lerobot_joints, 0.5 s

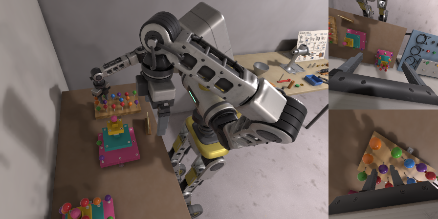R joints 73 57 -89 68 84 -78 -120, 486 -430 96, -6 -5 -100, -73 -68 7, 36. L joints 166 30 -130 78 148 -112 37, 345 209 606, 0 0 -100, 0 100 0, 110. Torso joints 464. Base. Camera 451 529 962, -27 -65 -71, -95 29 9
{"right_j1.pos": 72.6, "right_j2.pos": 56.5, "right_j3.pos": -88.6, "right_j4.pos": 68.3, "right_j5.pos": 83.9, "right_j6.pos": -78.0, "right_j7.pos": -120.0, "right_grip.pos": 33, "left_j1.pos": 165.6, "left_j2.pos": 29.7, "left_j3.pos": -130.1, "left_j4.pos": 78.4, "left_j5.pos": 147.6, "left_j6.pos": -111.7, "left_j7.pos": 36.6, "left_grip.pos": 100, "t1.pos": 463.7, "forward.pos": 0.0, "left.pos": 0.0, "turn_left.pos": 0.0}

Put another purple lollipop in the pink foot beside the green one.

{"right_j1.pos": 70.9, "right_j2.pos": 55.6, "right_j3.pos": -88.7, "right_j4.pos": 66.8, "right_j5.pos": 83.6, "right_j6.pos": -76.2, "right_j7.pos": -120.3, "right_grip.pos": 33, "left_j1.pos": 165.6, "left_j2.pos": 29.6, "left_j3.pos": -130.1, "left_j4.pos": 78.4, "left_j5.pos": 147.6, "left_j6.pos": -111.7, "left_j7.pos": 36.5, "left_grip.pos": 100, "t1.pos": 463.7, "forward.pos": 0.0, "left.pos": 0.0, "turn_left.pos": 0.0}
